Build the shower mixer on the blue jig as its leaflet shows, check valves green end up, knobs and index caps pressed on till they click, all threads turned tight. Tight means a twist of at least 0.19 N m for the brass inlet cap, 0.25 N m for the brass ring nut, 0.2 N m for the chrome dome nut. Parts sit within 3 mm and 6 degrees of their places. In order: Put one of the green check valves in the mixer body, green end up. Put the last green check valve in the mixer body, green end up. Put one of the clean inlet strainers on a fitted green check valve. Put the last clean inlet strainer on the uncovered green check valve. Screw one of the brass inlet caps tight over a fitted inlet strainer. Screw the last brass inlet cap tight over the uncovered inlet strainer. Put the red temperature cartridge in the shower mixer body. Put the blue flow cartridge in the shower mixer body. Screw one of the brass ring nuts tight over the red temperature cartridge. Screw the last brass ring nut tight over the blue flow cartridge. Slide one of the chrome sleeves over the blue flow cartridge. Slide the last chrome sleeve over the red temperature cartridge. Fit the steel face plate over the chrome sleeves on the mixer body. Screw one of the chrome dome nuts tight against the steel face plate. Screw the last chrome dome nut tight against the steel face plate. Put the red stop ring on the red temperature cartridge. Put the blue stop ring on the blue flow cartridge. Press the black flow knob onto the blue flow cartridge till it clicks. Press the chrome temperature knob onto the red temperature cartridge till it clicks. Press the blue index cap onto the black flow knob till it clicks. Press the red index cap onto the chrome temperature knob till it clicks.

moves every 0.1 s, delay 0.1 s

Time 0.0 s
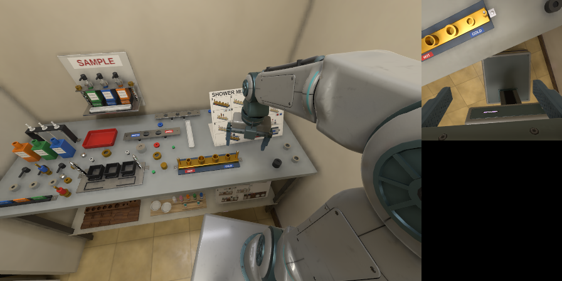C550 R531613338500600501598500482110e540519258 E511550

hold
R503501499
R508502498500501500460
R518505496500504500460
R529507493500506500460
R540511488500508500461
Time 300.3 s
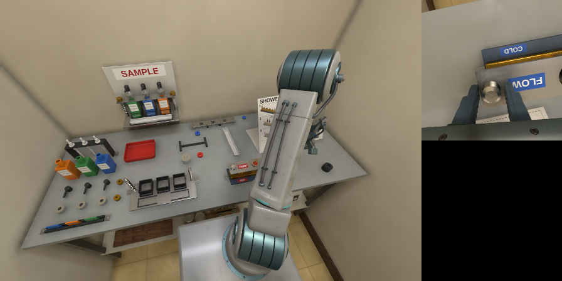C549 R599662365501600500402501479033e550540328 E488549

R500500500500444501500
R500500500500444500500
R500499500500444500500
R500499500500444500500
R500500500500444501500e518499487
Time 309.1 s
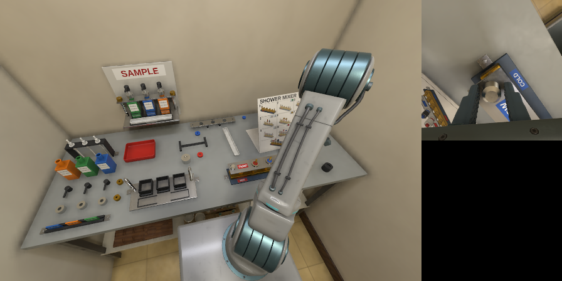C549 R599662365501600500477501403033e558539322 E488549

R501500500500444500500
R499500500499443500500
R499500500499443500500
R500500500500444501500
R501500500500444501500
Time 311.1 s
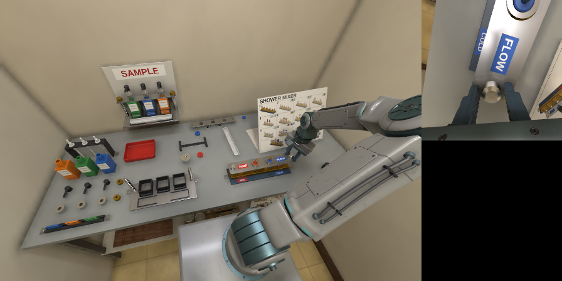C549 R599662365501600500435500576033e592547298 E488549

R500500500500444500500
R499500500500456500500
R500500500500478500500
R500500500500494500500
hold
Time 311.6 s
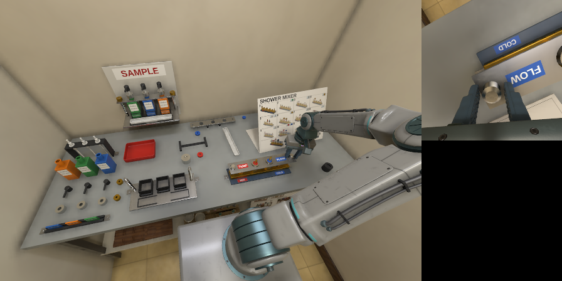C549 R599662365501600500401501515033e599552293 E488549

hold
R500500500500500501467
hold
hold
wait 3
R500500500500523500500e495496504
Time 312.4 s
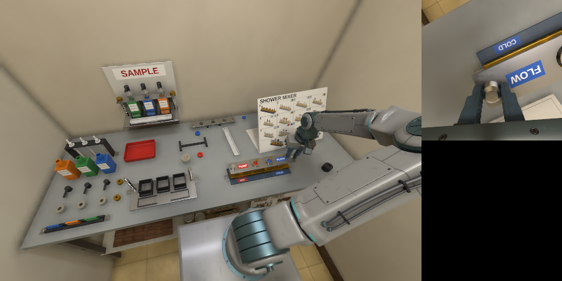C549 R599662365500600500401500515024e600553293 E488549

R500500500500546500500
R500500500500556500500
R500500500499556500500
R500500500499557500500
R500500500500557500500
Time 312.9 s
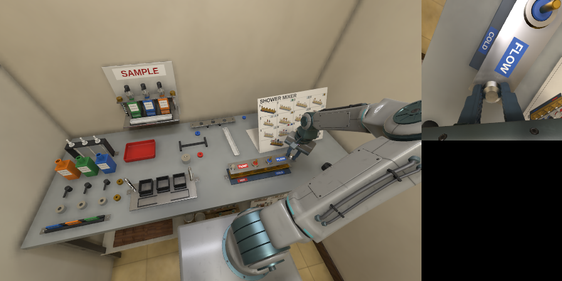C549 R599662365500600500435500576024e593548297 E488549

R500500500500556499500e483491511
R500500500499556499500
R500500500499556500500
R500500500500557500500
R500500500500557500500
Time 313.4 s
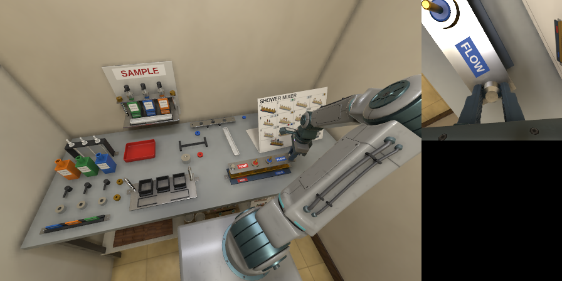C549 R599662365501600500532499595024e584542303 E488549

R500500500499556500500
R500500500499556500500
R500500500500556500500
R500500500500556500500
R500500499500557500500e487497510
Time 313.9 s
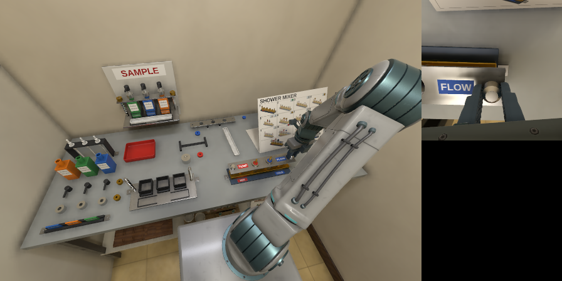C549 R599662365501600500597499522024e575539310 E488549

R500500499500557500500
R500500499500556500500
R500500499500556500500
R499500499500556500500
R499500500500556500500
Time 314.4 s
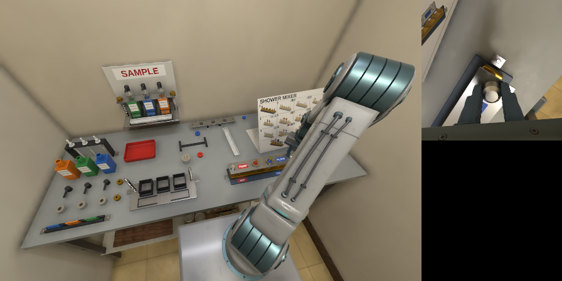C549 R599662365500600501570500429024e567538315 E488549

R499500500499556500500
R499500500500557500500e487501510
R500500499500557500500
R500500499500556500500
R500500499500556500500
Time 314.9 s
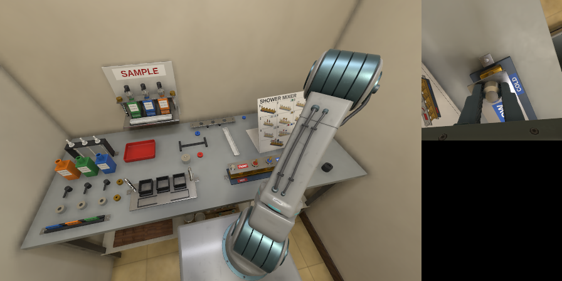C549 R599662365500600500475500403024e560539321 E488549

R500500500500556499500
R500500500500557499500
R500500500500556500500e486504511
R500500500500556500500
R500500500500556499500
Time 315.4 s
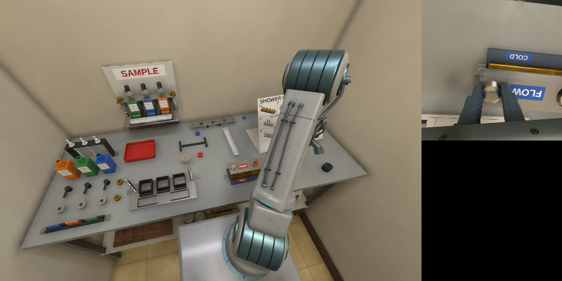C549 R599662365500600500404500470024e552540327 E488549

R500500500500553499500
R500500500500534500500
R500500500500513500500
hold
hold
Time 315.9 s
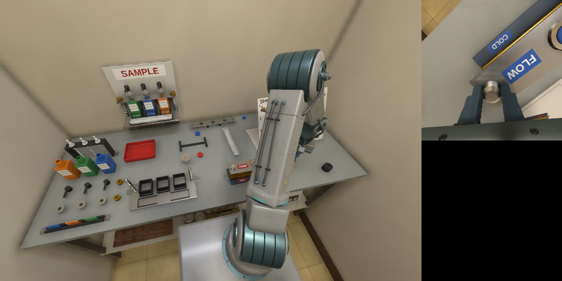C549 R599662365500600500408500540024e545542331 E488549

R500500500500500500510
R500500500500500500509
hold
hold
R500500500500496500500
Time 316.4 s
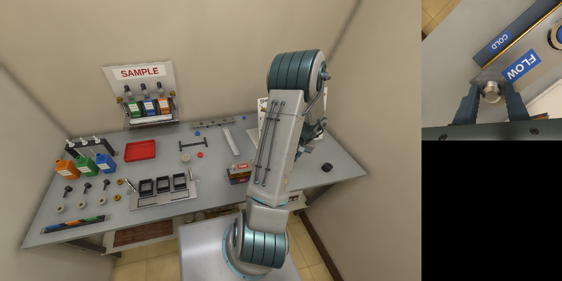C549 R599662365500600500408500540033e545542331 E488549

R500500500500477500500
R500500500500457500500e514494488
R500500499500446500500
R500500499500443500500
R500500500500443500500
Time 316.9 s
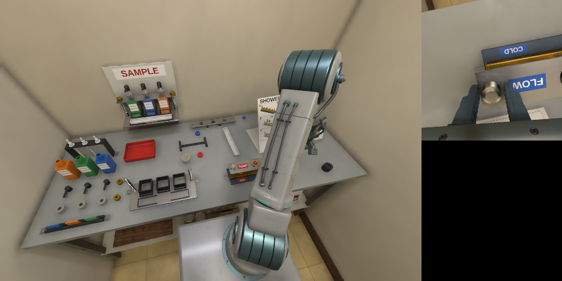C549 R599662365501600500402501479033e550541328 E488549

R500500500499444500500
R500500500499444500500
R500499500500444501500
R500499500500444501500
R500500500500444501500e518498487
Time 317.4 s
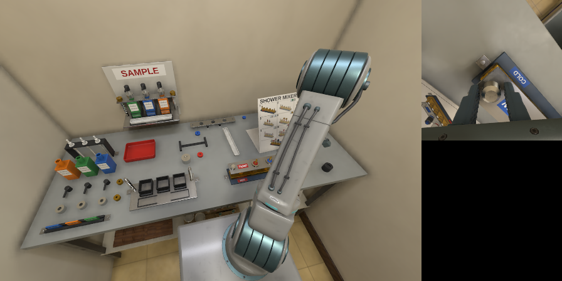C549 R599662365501600500467500406033e558539322 E488549

R500501500500443500500
R500500500500444500500
R499500500500444500500
R499500500500444501500
R500500500500443501500
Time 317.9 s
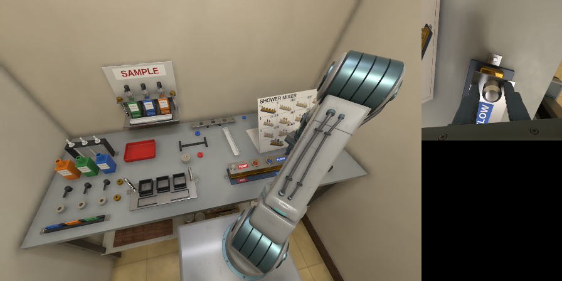C549 R599662365501600500563500422033e566538316 E488549

R501500500500444500500
R500500500500444500500
R500500500500444500500
R500500500500444500500e518504487
R500500500500443500500
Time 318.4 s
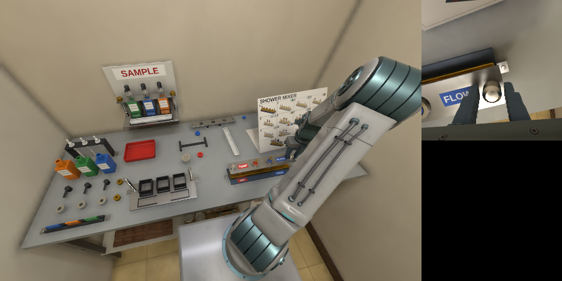C549 R599662365501600500599499513033e573539311 E488549

R500500500500443500500
R500500500500444500500
R500500500500444500500
R500500500500444500500
R500500500500444500500
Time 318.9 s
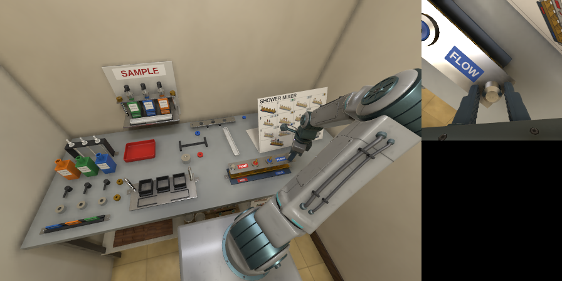C549 R599662365501600500540500592033e582542305 E488549

R500500500500444500500
R499500499500444500500e520511487
R500500500500444500500
R500500500500443500500
R500500500500443500500
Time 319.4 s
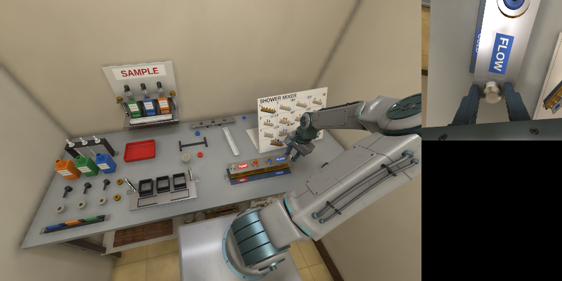C549 R599662365501600500443501582033e592547298 E488549

R500500500500444501500
R500500500500448501500
R500500500500466500500
hold
hold
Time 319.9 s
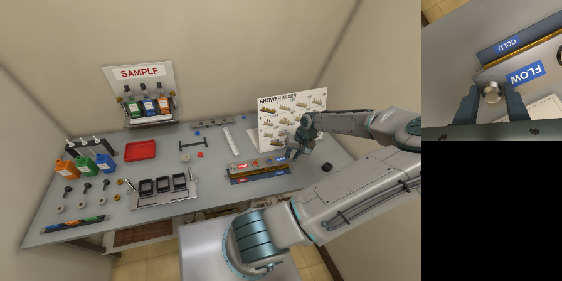C549 R599662365501600500401501515033e600553293 E488549

hold
R500500500500500500467
hold
hold
hold
